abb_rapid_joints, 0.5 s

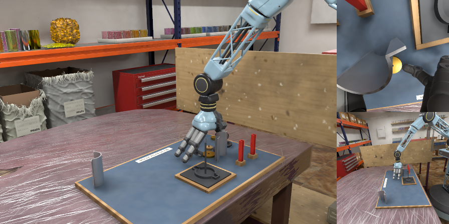R joints -9 51 -8 91 9 38 -69, 788 54 33, 0 0 -100, 40 91 0, 50, tips 0 -38 165, 30 121 160, 0 35 166, -30 120 161. Torso joints 508. Base. Camera 200 962 523, 63 -72 -29, -76 -65 -3
MoveAbsJ [-9.5,51.4,-7.5,91.3,9.2,38.2,-68.6], vmax, fine, tool0;
g_MoveTo 50.0;
Set_thumb [0.0,-38.5,164.8];
Set_index [30.3,121.2,160.2];
Set_middle [0.0,34.8,166.3];
Set_ring [-30.3,120.0,161.2];
Set_torso [508.5];
Set_base [0.0,0.0,0.0];

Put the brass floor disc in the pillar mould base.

MoveAbsJ [-9.4,51.6,-7.4,91.3,9.2,38.0,-68.7], vmax, fine, tool0;
g_MoveTo 51.7;
Set_thumb [0.0,-39.1,161.7];
Set_index [30.3,124.5,156.4];
Set_middle [0.0,37.6,164.1];
Set_ring [-30.3,124.4,157.7];
Set_base [0.1,0.0,0.0];
